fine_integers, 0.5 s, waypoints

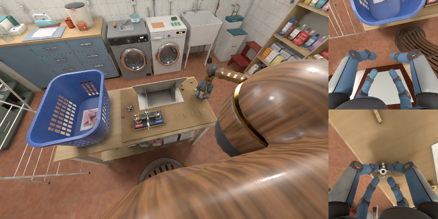R 504 -643 853, 0 0 -100, 100 3 0, 42, tips 0 -31 179, 30 0 179, 0 31 179, -31 0 179. L 385 478 1307, 0 0 -100, 34 -94 0, 60, tips 0 40 178, 40 0 178, 0 -40 179, -40 0 178. Base. Head -28 58. Camera 94 -33 1657, 46 -25 -85, -47 -88 0
50379,-64349,85295,-21839,-22551,5,4236,0,-3113,17889,3038,-11,17885,-7,3082,17889,-3088,3,17898,38543,47785,130692,30924,5396,-9,5987,0,3994,17847,3975,4,17839,-1,-3953,17856,-3974,4,17840,0,0,0,-4889,10164

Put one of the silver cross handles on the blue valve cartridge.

50385,-64361,83484,-21736,-22639,13,2450,0,-2135,17891,2115,-11,17900,-7,2156,17901,-2062,3,17911,38555,47776,130691,30912,5393,-21,5999,0,4011,17850,4011,4,17852,-1,-4013,17837,-4010,4,17852,-12,-11,-1,-4884,10164
